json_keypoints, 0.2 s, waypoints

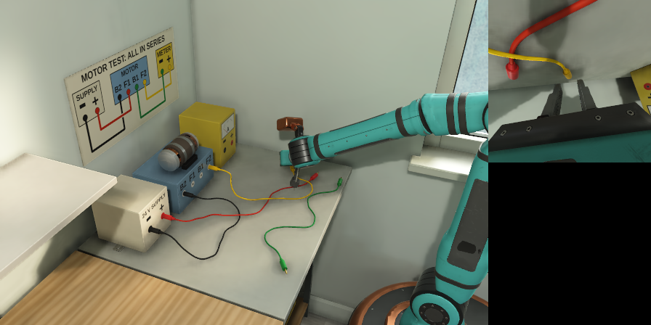R 572 -263 39, 31 -72 -63, 92 39 0, 30. Camera 270 1042 854, 29 -80 -52, -94 -34 0
{"arm": {"points": [535.3, -176.8, 114.0, 549.1, -272.8, 39.0, 595.0, -253.1, 38.9]}}

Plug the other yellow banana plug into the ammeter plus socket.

{"arm": {"points": [536.6, -180.3, 95.7, 551.1, -276.1, 20.7, 596.9, -256.1, 20.6]}}
